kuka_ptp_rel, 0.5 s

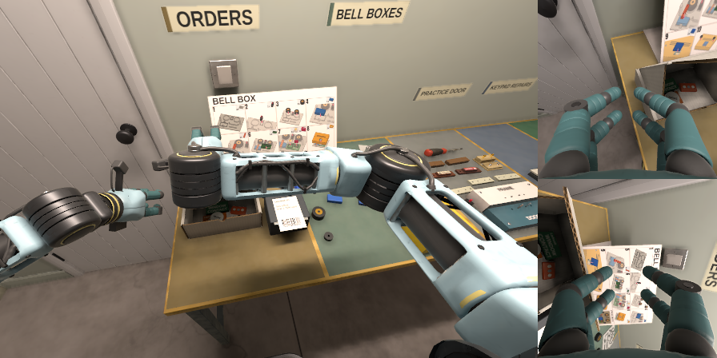R joints 81 9 -81 105 20 -98 84, 544 55 1142, 89 1 -46, 46 -1 89, 38, tips 18 -27 131, 19 28 131, -19 27 131, -19 -26 131. L joints 44 71 -52 130 42 -62 137, 515 228 1030, 70 -14 -70, -24 -97 -4, 16, tips 19 16 131, 19 -16 131, -19 -15 131, -19 15 131. Torso joints 751. Base. Head -10 46. Camera 131 -11 1452, 69 -12 -72, -17 -99 0

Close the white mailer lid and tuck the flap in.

R: PTP_REL {A1 -1.51, A2 0.65, A3 -5.68, A4 5.87, A5 -8.53, A6 -2.93, A7 5.04}
R: GRIP(38.4)
L: PTP_REL {A1 11.53, A2 -21.00, A3 -4.58, A4 -36.78, A5 16.68, A6 0.31, A7 -34.83}
L: GRIP(1.4)
L: SET_thumb({thumb_x 0.0, thumb_y -6.3, thumb_z -2.0})
L: SET_index({index_x 0.0, index_y 9.6, index_z -3.0})
L: SET_middle({middle_x 0.0, middle_y 11.0, middle_z -2.4})
L: SET_ring({ring_x 0.0, ring_y -10.0, ring_z -3.0})
